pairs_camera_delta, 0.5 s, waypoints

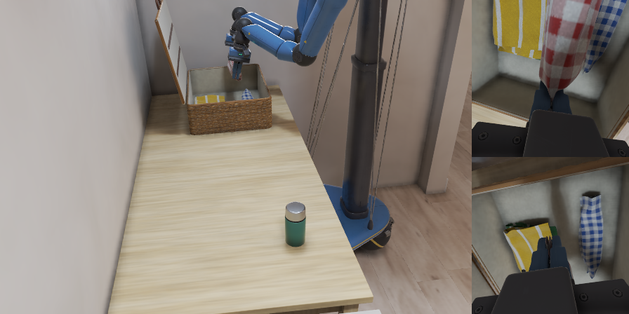R -19 -487 2194, -17 85 49, 98 11 16, 7. L -1 -372 1997, -17 85 49, 98 10 15, 7. Base. Camera 926, -6 -85 -52

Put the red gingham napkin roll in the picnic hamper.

R: position x=-12 y=+110 z=+61 rotation rx=+0.9 ry=+5.8 rz=-11.1 grip=-2 | L: position x=-12 y=+111 z=+63 rotation rx=+1.2 ry=+5.5 rz=-10.7 grip=-3 | base forward=+0 left=+0 turn_left=+0.0
